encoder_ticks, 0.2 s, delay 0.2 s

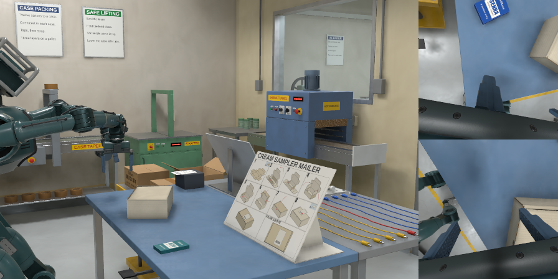R joints 101 5 -101 74 103 -84 -23, 489 32 952, 0 -1 -100, 100 2 0, 105. L joints 110 58 -112 106 99 -62 45, 497 228 961, 25 -26 -93, -6 -97 25, 0. Torso joints 361. Base. Camera 386 -1956 1327, 25 96 -13, 97 -25 -1
3197,2103,896,2892,3222,1097,1781,105,3297,2706,779,3257,3170,1344,2556,0,361,0,0,2048

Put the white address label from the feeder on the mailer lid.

3197,2103,897,2892,3222,1097,1780,105,3296,2688,777,3245,3152,1341,2539,0,361,0,0,2048
